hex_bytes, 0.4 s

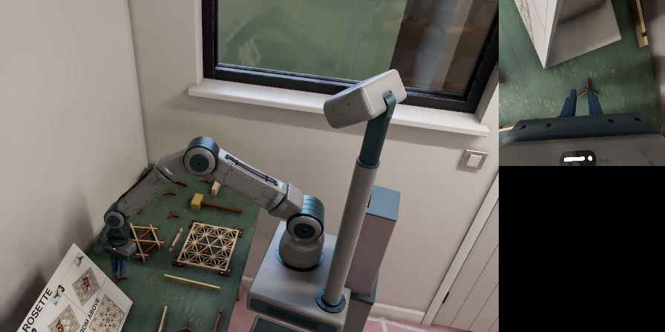R -394 1153 927, -7 98 -20, -92 1 39, 20. Base. Camera 2064, 3 59 80, 100 -5 0

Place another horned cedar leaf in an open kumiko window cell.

86786F861800800800D10800800800
